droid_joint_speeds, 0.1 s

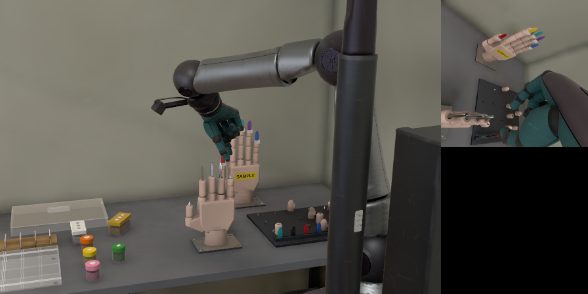R joints -25 13 3 88 -46 80 64, 504 79 233, -17 -33 -93, 83 -56 4, 16, tips 15 25 124, 16 69 125, 7 43 74, -10 40 66, -22 39 59. Torso joints 538. Camera -708 657 616, 88 -40 -27, -42 -91 1

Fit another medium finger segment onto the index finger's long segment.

[0.24, -0.02, -0.22, 0.39, 0.12, -0.31, 0.54, 0.83, 0.000, 0.000, 0.000, 0.000, 0.000, 0.000, 0.000, 0.000, 0.000, 0.000, 0.000, 0.000, 0.000, 0.000, 0.000, 0.000]
